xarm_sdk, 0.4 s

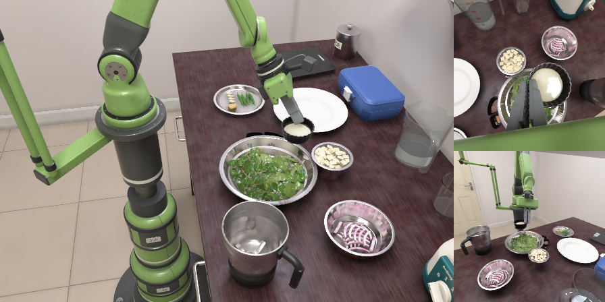R 360 186 192, 53 11 -84, 47 -86 19, 4. Camera 630 -501 771, -42 60 -68, 82 57 0
arm.set_servo_cartesian([359.9, 185.6, 192.2, 167.4, -30.6, 35.1])
arm.set_gripper_position(33)

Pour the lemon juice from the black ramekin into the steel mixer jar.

arm.set_servo_cartesian([385.0, 94.7, 221.0, 167.0, -30.2, 34.5])
arm.set_gripper_position(0)
